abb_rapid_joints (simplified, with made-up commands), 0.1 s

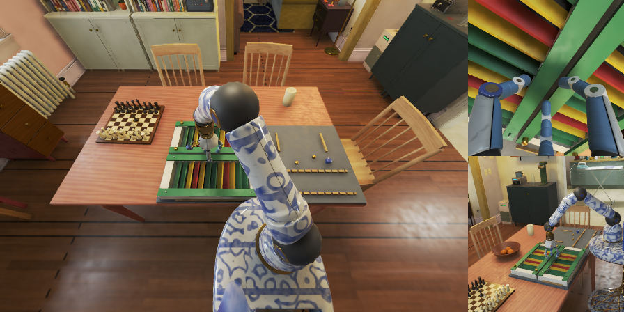R joints -37 42 -5 97 5 41 29, 470 264 84, -1 -1 -100, 100 -1 -1, 51, tips 0 -37 147, 26 17 146, -28 17 146. Torso joints 522. Base. Head 0 57. Camera 10 151 783, 54 0 -84, 0 -100 0
MoveAbsJ [-36.9,42.2,-5.5,97.5,5.2,41.1,29.4], v10, fine, tool0;
g_MoveTo 51.0;
Set_thumb [0.0,-37.3,147.2];
Set_index [25.5,16.5,146.1];
Set_middle [-28.1,16.9,145.9];
Set_torso [522.4];
Set_base [0.0,0.0,0.0];
Set_head [-0.1,57.4];

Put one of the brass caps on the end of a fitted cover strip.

MoveAbsJ [-37.0,39.7,-5.7,97.4,4.9,43.8,29.5], v100, fine, tool0;
g_MoveTo 59.2;
Set_thumb [0.0,-37.9,146.4];
Set_index [32.5,18.9,146.4];
Set_middle [-31.8,18.9,145.8];
Set_base [-0.1,0.0,0.0];
Set_head [-0.1,57.3];
